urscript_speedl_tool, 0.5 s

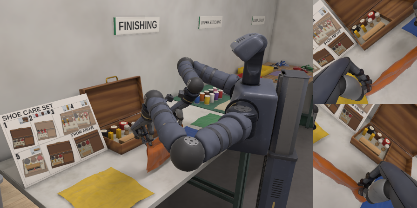R 109 528 1189, 11 97 -20, -82 21 53, 0, tips 15 37 125, 25 49 125, 7 50 125, -10 43 56, -22 42 51. L -18 528 1035, 22 97 -7, 69 -21 -70, 0, tips 16 -36 124, 23 -47 125, 7 -47 125, -10 -43 56, -22 -42 51. Base. Camera 680, 1 33 94, 100 -3 0

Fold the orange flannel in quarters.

speedl(in_tool([-0.002, 0.011, 0.028, 0.00, 0.00, 0.00]), a=5) # right
rq_move(255) # right
set_thumb([0.000, 0.000, 0.000]) # right
set_index([0.000, 0.000, 0.000]) # right
set_middle([0.000, 0.000, 0.000]) # right
set_ring([0.000, 0.000, 0.000]) # right
set_little([0.000, 0.000, 0.000]) # right
speedl(in_tool([-0.003, -0.011, 0.028, 0.00, 0.00, 0.00]), a=5) # left
rq_move(255) # left
set_thumb([0.000, 0.000, 0.000]) # left
set_index([0.000, 0.000, 0.000]) # left
set_middle([0.000, 0.000, 0.000]) # left
set_ring([0.000, 0.000, 0.000]) # left
set_little([0.000, 0.000, 0.000]) # left
set_base([0.000, 0.000, 0.000])
